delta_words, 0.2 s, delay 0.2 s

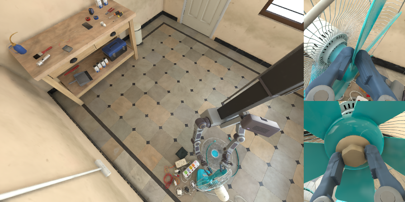R 650 1546 -198, 41 -13 -90, -90 -22 -37, 28. L 751 1463 -169, -56 -15 -81, -81 -9 58, 2. Base. Camera 1884, 0 91 41, 100 0 0

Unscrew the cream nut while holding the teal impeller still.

R right 0 tipnear 23 cw 7 tipleft 50 close 10 L right 1 up 2 near 4 ccw 1 close 2 B500500500
